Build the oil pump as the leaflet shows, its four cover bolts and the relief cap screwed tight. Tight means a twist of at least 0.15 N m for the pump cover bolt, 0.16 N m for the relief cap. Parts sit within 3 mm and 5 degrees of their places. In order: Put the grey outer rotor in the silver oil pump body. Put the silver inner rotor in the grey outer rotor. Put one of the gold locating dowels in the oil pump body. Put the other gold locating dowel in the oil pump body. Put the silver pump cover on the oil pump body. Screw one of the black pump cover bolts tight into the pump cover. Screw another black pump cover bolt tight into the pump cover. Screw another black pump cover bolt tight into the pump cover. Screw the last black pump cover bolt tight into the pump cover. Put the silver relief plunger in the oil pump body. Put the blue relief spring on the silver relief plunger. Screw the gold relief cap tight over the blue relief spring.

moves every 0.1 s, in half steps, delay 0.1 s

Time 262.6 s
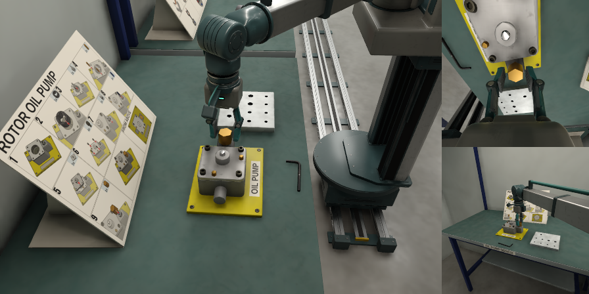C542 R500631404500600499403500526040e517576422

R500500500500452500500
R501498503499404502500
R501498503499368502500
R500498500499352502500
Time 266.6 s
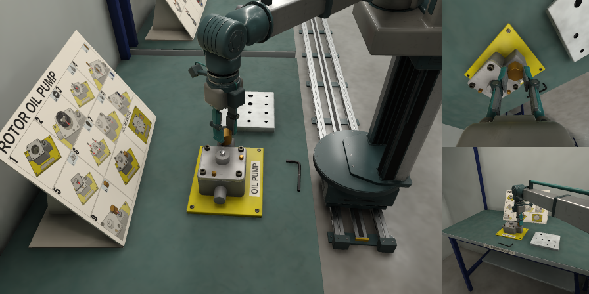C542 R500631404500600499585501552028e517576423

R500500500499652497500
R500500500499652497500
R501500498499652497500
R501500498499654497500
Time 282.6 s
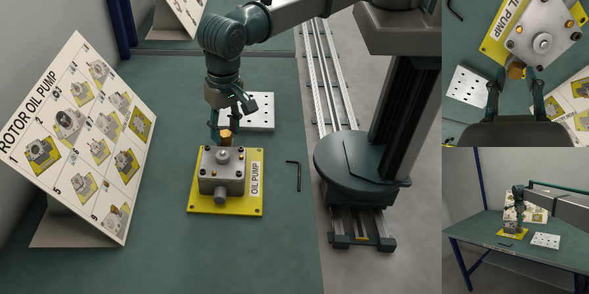C542 R500629404500600499418500443040e517573423

R500406500
R500404500
R500420500
R500444500
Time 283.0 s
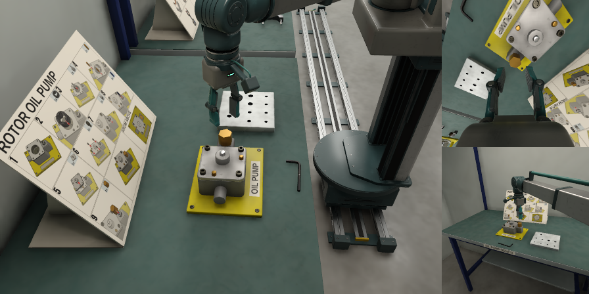C542 R500614404500600499418499443040e517560423

R500470500
hold
hold
hold
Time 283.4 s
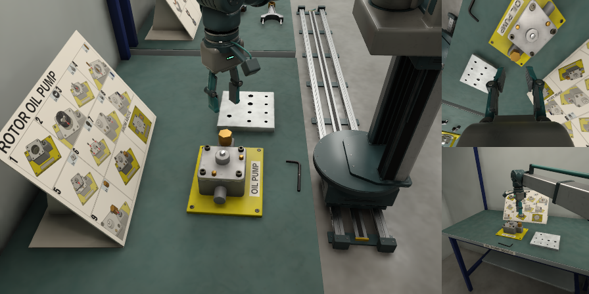C542 R500609404500600499418500443040e517556423

hold
hold
hold
hold
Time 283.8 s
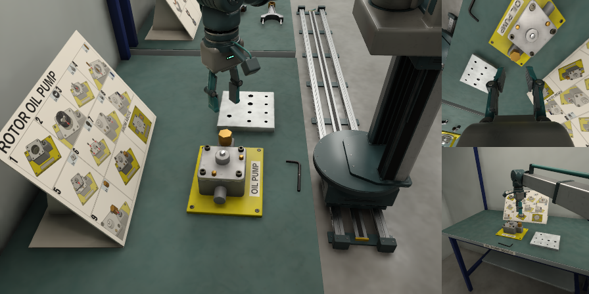C542 R500609404500600499418500443040e517556423

hold
hold
hold
hold
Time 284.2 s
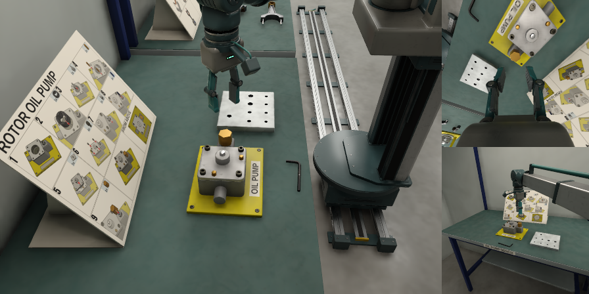C542 R500609404500600499418500443040e517556423

done
